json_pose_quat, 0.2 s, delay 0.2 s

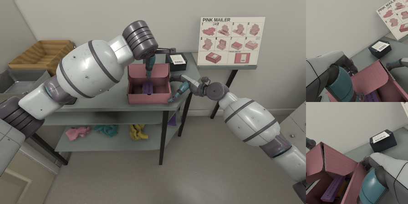R 806 -79 34, -3 89 -45, 100 4 2, 119, tips 21 -26 145, 30 139 147, 6 135 153. L 796 20 164, 19 1 -98, -98 -3 -19, 46, tips 21 -24 153, 30 -90 154, 6 -90 154. Base. Head 0 46. Camera 229 0 527, 70 0 -72, 0 -100 0
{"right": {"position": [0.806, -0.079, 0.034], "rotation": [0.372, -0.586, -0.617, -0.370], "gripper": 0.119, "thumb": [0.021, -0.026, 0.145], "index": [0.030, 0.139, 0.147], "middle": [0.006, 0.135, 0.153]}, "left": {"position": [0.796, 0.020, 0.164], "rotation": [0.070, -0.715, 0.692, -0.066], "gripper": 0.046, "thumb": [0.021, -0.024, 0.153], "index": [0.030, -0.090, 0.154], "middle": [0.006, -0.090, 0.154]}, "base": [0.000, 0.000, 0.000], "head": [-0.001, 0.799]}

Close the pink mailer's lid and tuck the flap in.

{"right": {"position": [0.807, -0.079, 0.034], "rotation": [0.372, -0.588, -0.617, -0.368], "thumb": [0.019, -0.016, 0.148], "index": [0.030, 0.125, 0.152], "middle": [0.006, 0.122, 0.155]}, "left": {"position": [0.763, 0.019, 0.114], "rotation": [0.159, -0.699, 0.680, -0.153], "gripper": 0.030, "thumb": [0.021, -0.029, 0.152], "index": [0.030, -0.086, 0.154], "middle": [0.006, -0.087, 0.154]}, "head": [0.001, 0.797]}
